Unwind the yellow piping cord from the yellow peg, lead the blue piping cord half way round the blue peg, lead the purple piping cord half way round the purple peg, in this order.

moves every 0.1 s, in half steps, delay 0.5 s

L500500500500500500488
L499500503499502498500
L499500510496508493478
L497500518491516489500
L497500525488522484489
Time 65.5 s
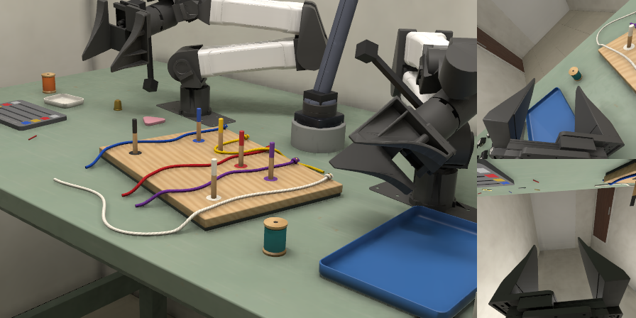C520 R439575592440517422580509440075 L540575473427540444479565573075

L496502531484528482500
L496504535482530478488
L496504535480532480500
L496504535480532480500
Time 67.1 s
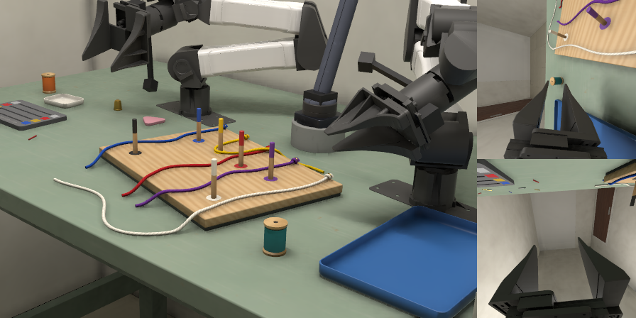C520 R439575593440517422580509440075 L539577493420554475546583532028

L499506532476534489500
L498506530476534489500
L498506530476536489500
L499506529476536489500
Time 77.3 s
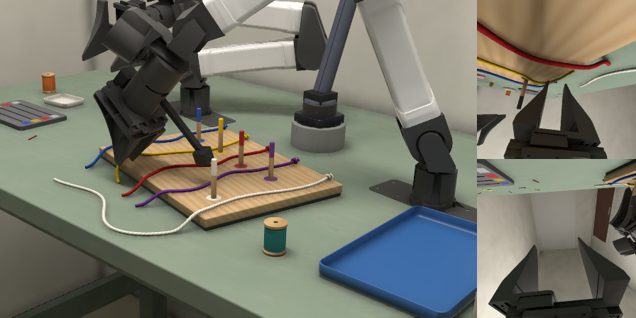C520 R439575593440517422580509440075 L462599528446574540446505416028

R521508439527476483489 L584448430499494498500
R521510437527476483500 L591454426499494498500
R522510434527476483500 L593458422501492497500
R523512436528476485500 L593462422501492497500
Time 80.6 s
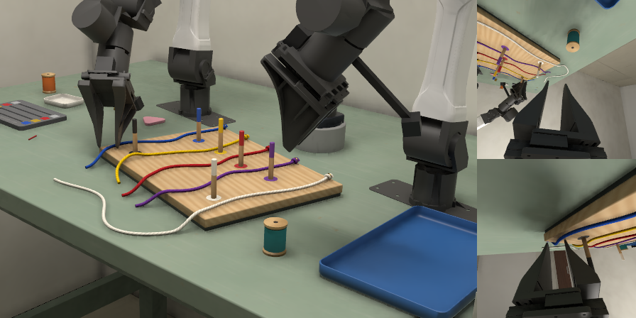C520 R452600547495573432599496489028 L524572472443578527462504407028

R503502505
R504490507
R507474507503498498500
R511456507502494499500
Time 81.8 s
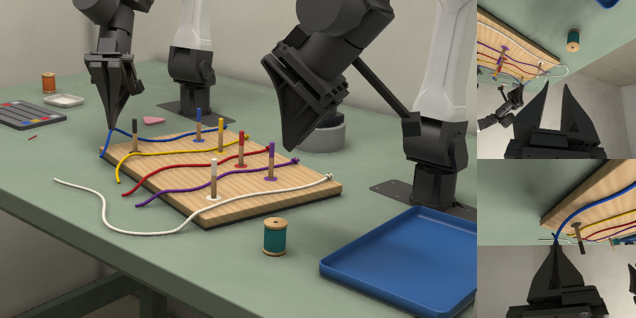C520 R454592548499574433600495493001 L524572472443578527462504407028

R508488505500494500500
R516474506503486501500
R531460509506476501500
R548448508507468500500
R567444500508462502500
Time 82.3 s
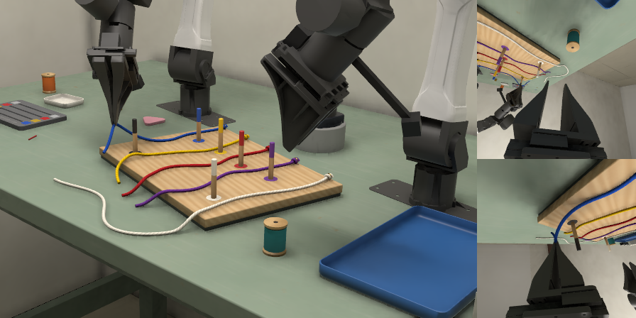C520 R455591549500574433600496495001 L524572472443578527462504407028

R582446491508458502500
R589454484506456501500
R594466483503456501500
R595480489500456500500
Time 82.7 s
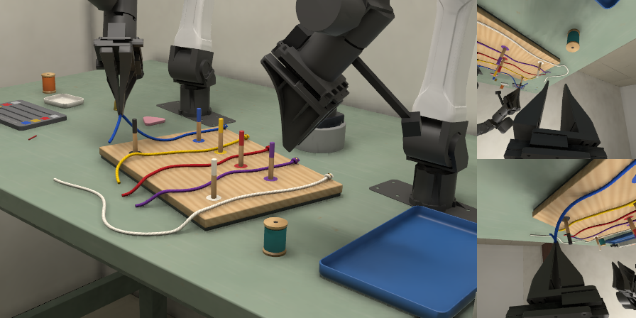C520 R459585550507576435600496506001 L524572472443578527462504407028

R595490497500456500500
R591496513500456500500
R586502528500458500500
R576508549501458502500
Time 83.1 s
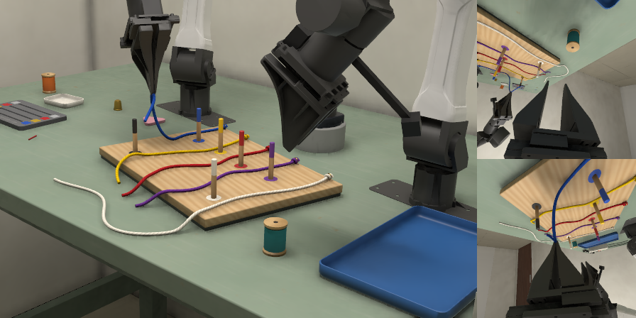C520 R474576548523578442595496532001 L524572472443578527462504407028

R566516563501456502500
R550528575501456502500
R537540581501456502500
R527548584502458503500
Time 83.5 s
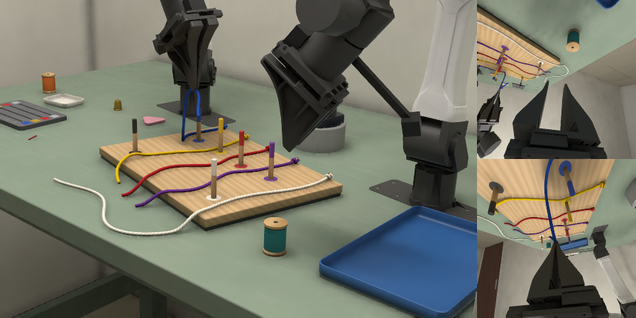C520 R491574548538578451582496558001 L524572472443578527462504407028

R523554585502458503500
R521558579502458503500
R524560572500458504500
R523558563500466504500
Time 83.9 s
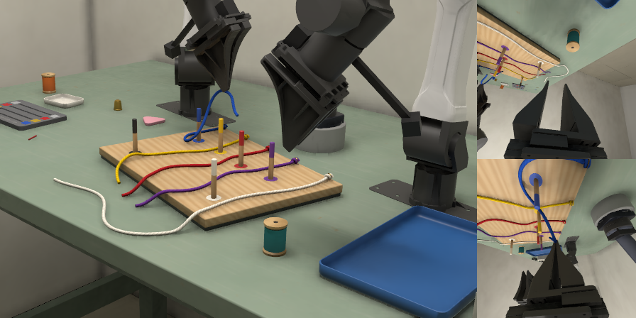C520 R503577560550579464562497578001 L524572472443578527462504407028

R523556554502474503500
R520552542
R513544527
R507528515
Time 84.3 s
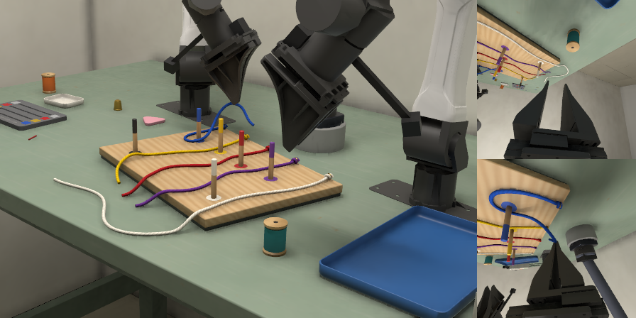C520 R508588575556580479539497592001 L524572472443578527462504407028

hold
hold
hold
hold
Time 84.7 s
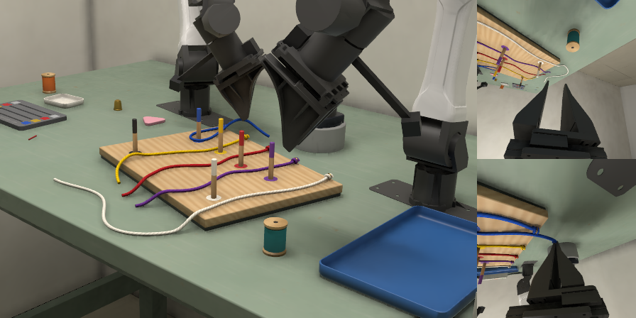C520 R512598585557582488525497597001 L524572472443578527462504407028

R500500500500500500527
hold
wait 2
R497500499 L498500504500498500500
R486492497500506500500 L490502506500494500500
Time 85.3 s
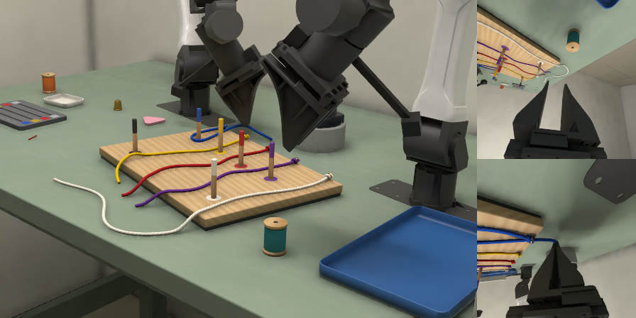C520 R512600586557582488524497597001 L524572472443578527462504407028

R472482494499512498500 L477506512501486497500
R452468488499522498500 L461512520500476496500
R434458482498530497500 L444518528500468496500
R421452479498536497500 L432522531499462498500
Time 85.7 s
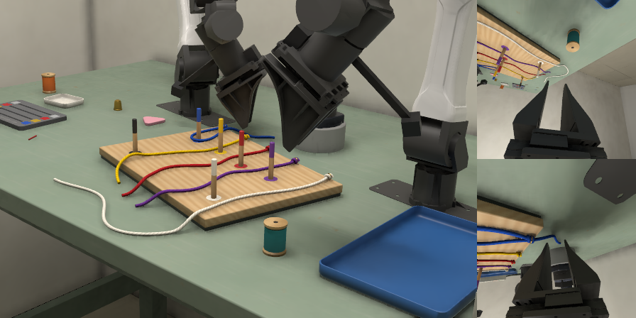C520 R512600586557582488524497597028 L524572472443578527462504407028

R413450479500538496500 L427524534500460500500
R411448478500540496500 L427526534500458500500
R409448480498542497500 L428526536499456498500
R407448481498542497500 L428528536500456496500
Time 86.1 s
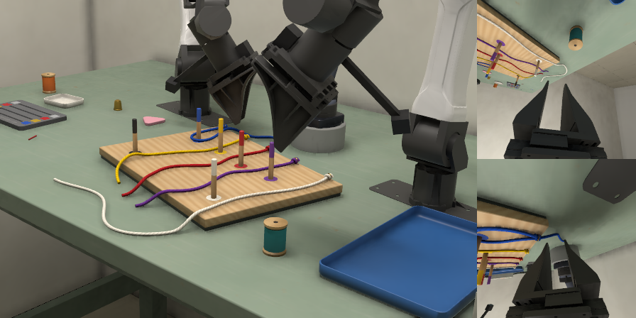C520 R507597584556581484532497595028 L520573474443579522470505405028

R407452481498540497500 L428530536498458494500
R409454480498540497500 L430530535502460492500
R407454481498540497500 L431530537502460489500
R410458481498540497500 L433530536503460486500
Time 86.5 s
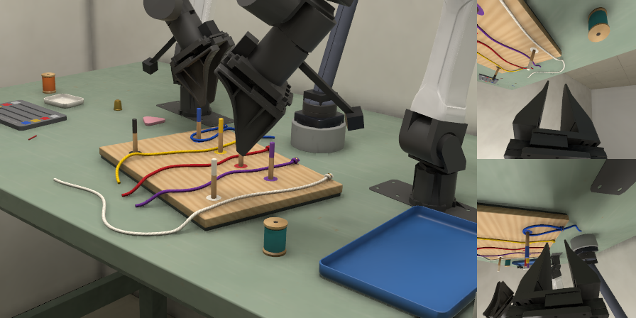C520 R491588580552580469554497584028 L507578481439579507495505400028

R417466481498536497500 L436532533503460486500
R435480484499528498500 L439534534504462488500
R455492488499520498500 L442536532504464491500
R475498494499512498500 L451534527503470493500
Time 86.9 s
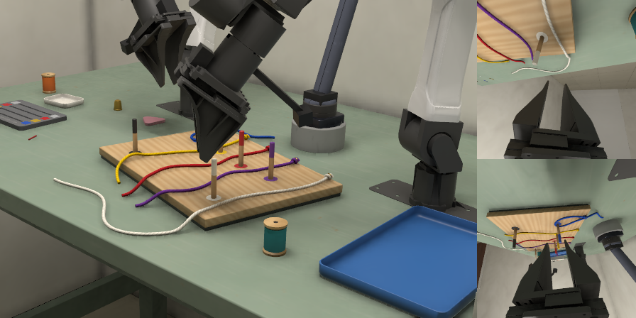C520 R474579576543579455575497566028 L493583487443582490523505403028

L467530519502478496500
L483518511501488497500
L493508504
hold
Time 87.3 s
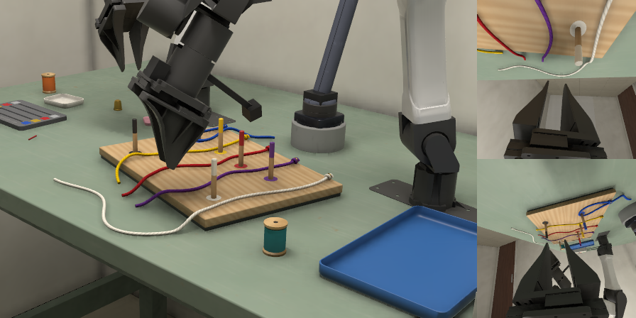C520 R458572573532578446588497547028 L481589494454586479548504412028

L500502500
L500504500
L499518503
L496534505
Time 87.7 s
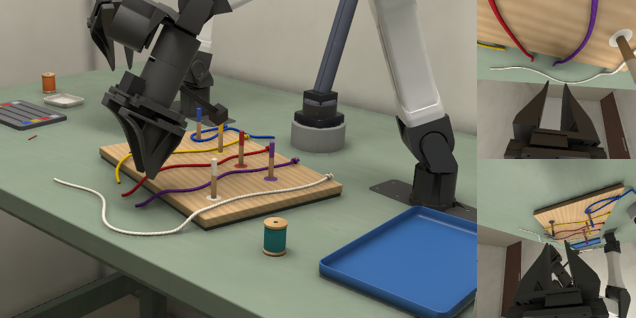C520 R455572572530577444590497543028 L474594498460588474561504421028

L498544504
L497546502
L498542501
L498538501
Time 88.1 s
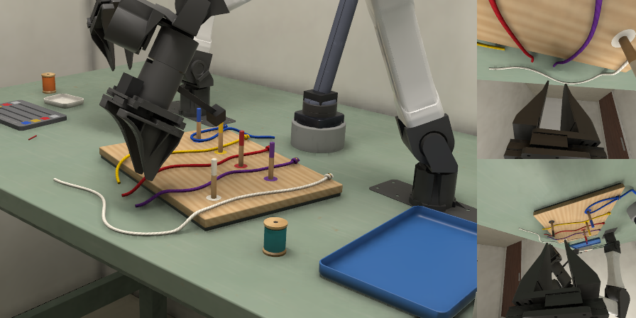C520 R455572572530577444590497543028 L473595498460588473561503421028

L500524500
hold
hold
L500504500500500500472
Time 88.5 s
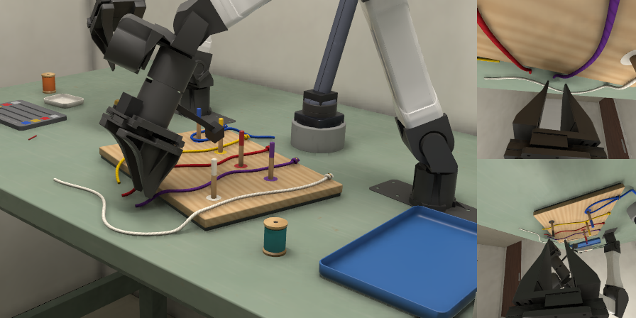C520 R455572572530577444590497543028 L473603499461588473561503421028

hold
hold
hold
L498498501
L500486500
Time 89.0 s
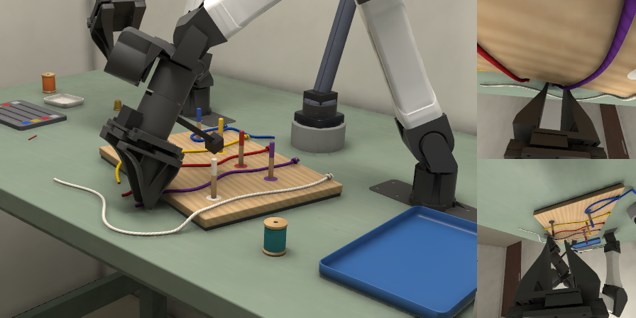C520 R455572572530577444590497543028 L473606499461588473561503421028

L504472502
L509458504501502502500
L512454504
L513460506500504500500
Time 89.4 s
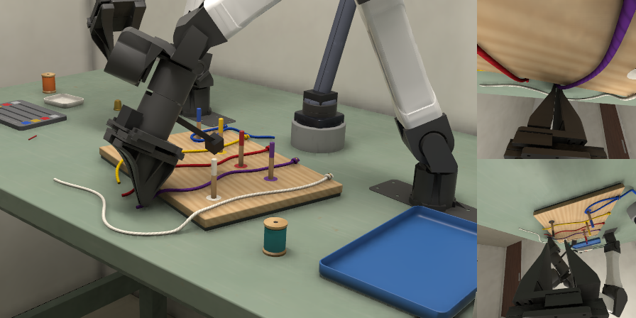C520 R455572572530577444590497543028 L473606499461588473561503421003

L512472504500504500500
L508486502
hold
hold
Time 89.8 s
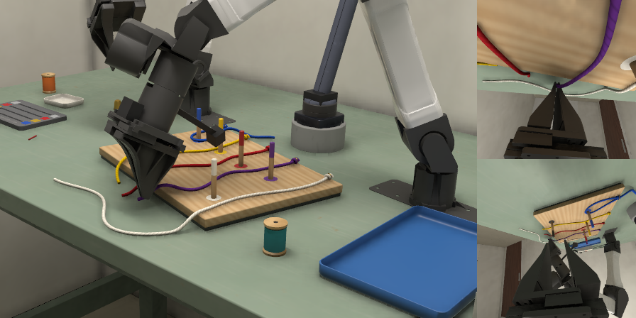C520 R455572572530577444590497543028 L474602499460588473561503421003

L512482504500506500500
L527464509501510502500
L547444515497516507500
L567430519493520511500
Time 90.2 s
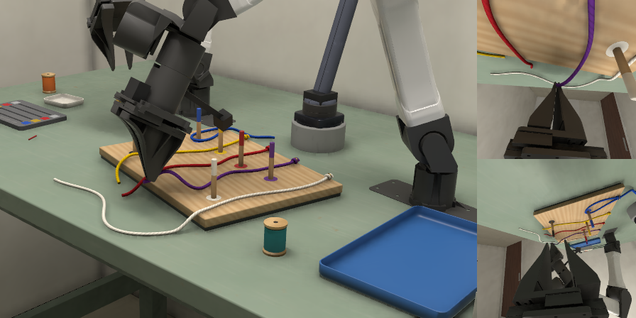C520 R455572572530577444590497543028 L476596499459588474559503419003

L585424522491522515500
L597424522492524517500
L607434515495526510500
L613444511498526504500
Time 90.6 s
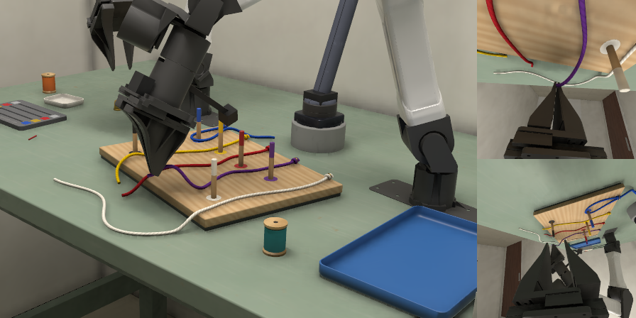C520 R455572572530577444590497543028 L478593500458587475557504418003

L621460511501526497500
L624476516501526494500
L616498538501526494500
L604516560500526496500
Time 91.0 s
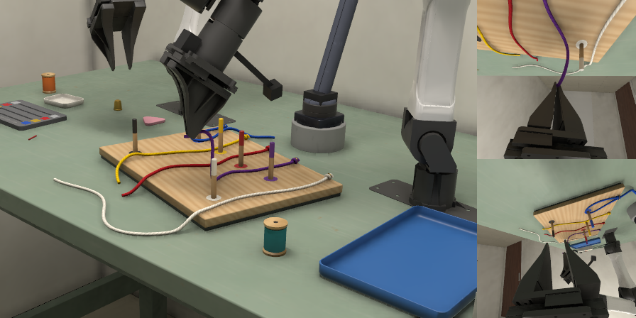C520 R455572572530577444590497543028 L492579504447582478544505411003

L585538579500524496500
L570556588500524496500
L562570591501524494500
L557576587500526493500
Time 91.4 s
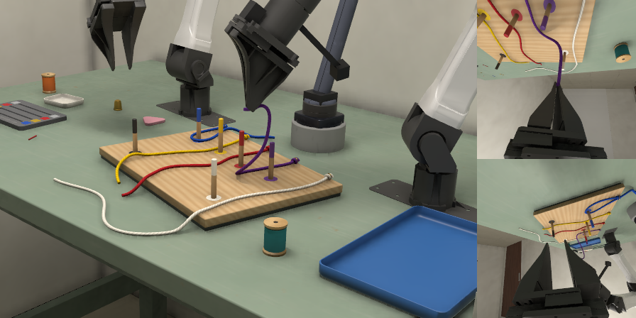C520 R455572572530577444590497543028 L514570506443581487528505404003

L556578585500526496500
L554578582499524498500
L547574570500518500500
L538568556500514500500
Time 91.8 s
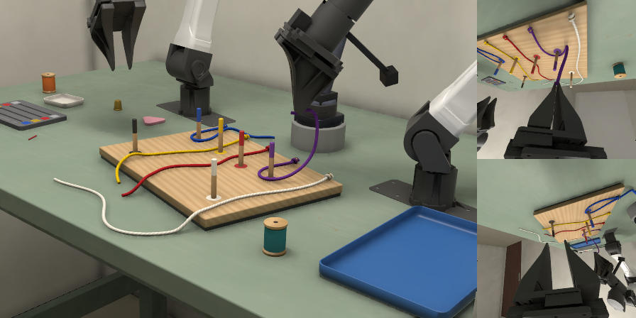C520 R455572572530577444590497543028 L531576520444583497512504401003

L527556539
L517546527
L510530515
hold
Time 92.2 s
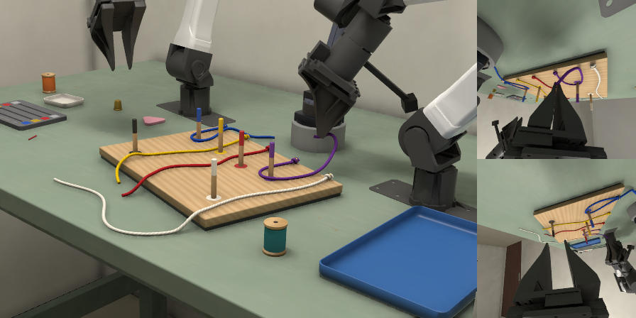C520 R455572572530577444590497543028 L542591536446584506495504400003

hold
hold
hold
hold
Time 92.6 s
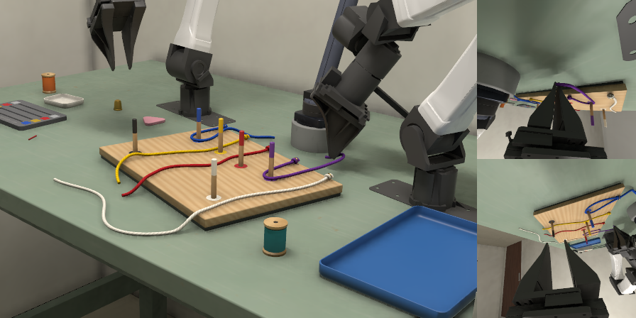C520 R455572572530577444590497543028 L548602545447584510489504401003

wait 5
L498500501500500500525
hold
hold
hold
hold
L495486503
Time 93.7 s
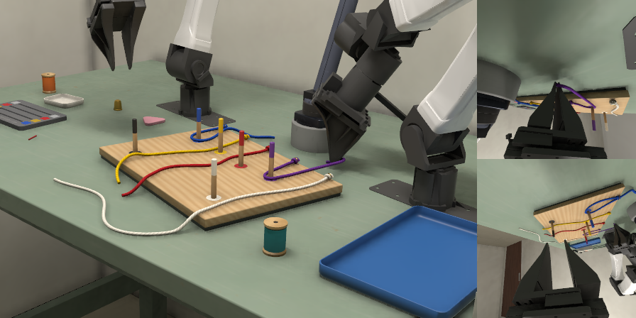C520 R455572572530577444590497543028 L548603545447584510489504401003

L492468505
L484444501
L476424489499502503516
L471414466
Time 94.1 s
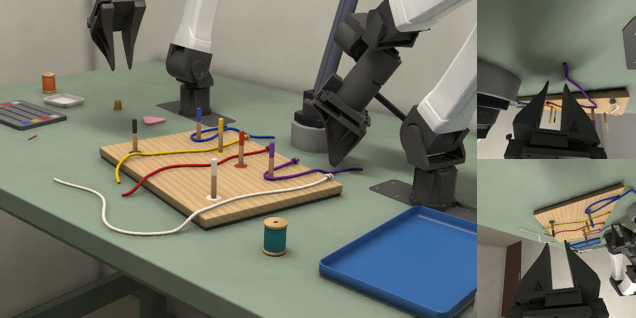C520 R455572572530577444590497543028 L548604545447584509489504401028

L468414442500504504525
L470422419502506503500
L472434407502506503516
L475448397499506503500
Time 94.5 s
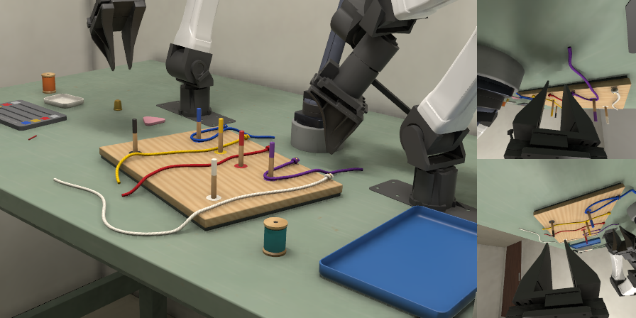C520 R455572572530577444590497543028 L546596546447584510489504401028

L478458393500506504500
L477466389500506504500
L477472389502506506500
L478478386
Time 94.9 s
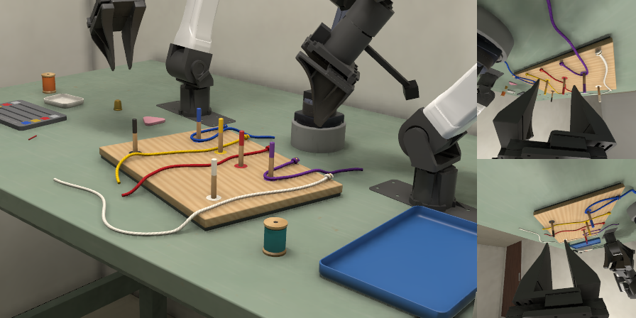C520 R455572572530577444590497543028 L539581534445583512486505401070

L480484387502504506500
L483492390502506503500
L483498395502506503500
L488506413502504503500
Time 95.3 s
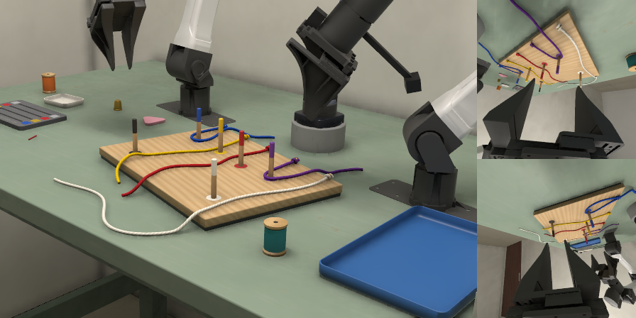C520 R455572572530577444590497543028 L534573514444581514482505402075

L492512439502504503500
L496512467
hold
L500502496
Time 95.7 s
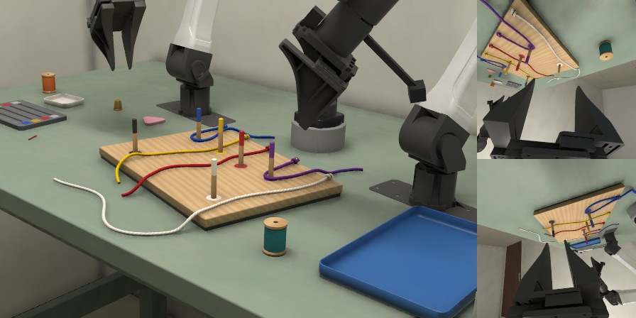C520 R455572572530577444590497543028 L530570493442580516479505402075

hold
hold
hold
hold
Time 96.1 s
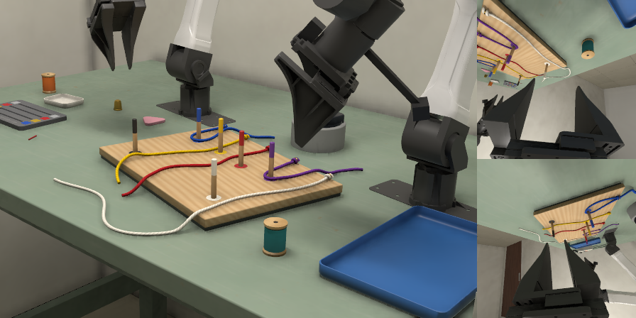C520 R455572572530577444590497543028 L529572482441579518477505403075

hold
hold
hold
hold
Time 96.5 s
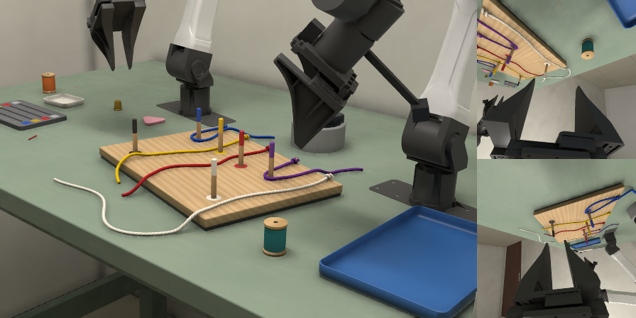C520 R455572572530577444590497543028 L529573482441579518477505403075

hold
hold
hold
hold
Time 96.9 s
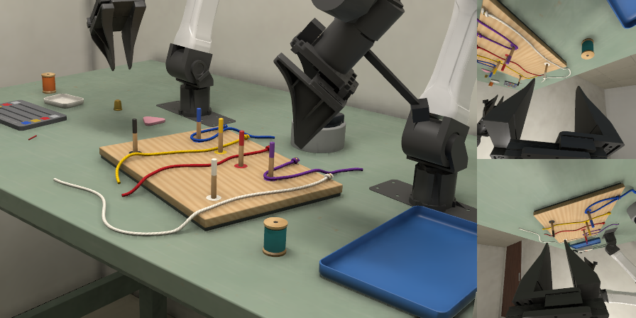C520 R455572572530577444590497543028 L529573482441579518477505403075

done
